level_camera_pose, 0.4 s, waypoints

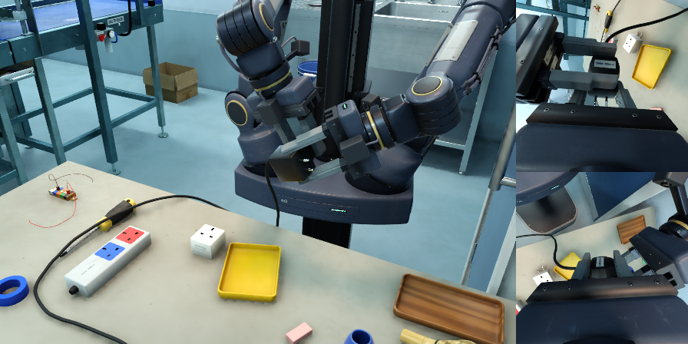R 82 342 677, 46 89 -4, 69 -38 -62, 42. L 63 347 633, -88 47 7, 47 88 -3, 50. Camera 591, 0 50 87, 100 0 0
R521586419546589496569462438042 L516587408412547507547588497050

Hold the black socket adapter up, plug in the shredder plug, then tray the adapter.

R521585420546589496567462436032 L515587408412547505547588497040
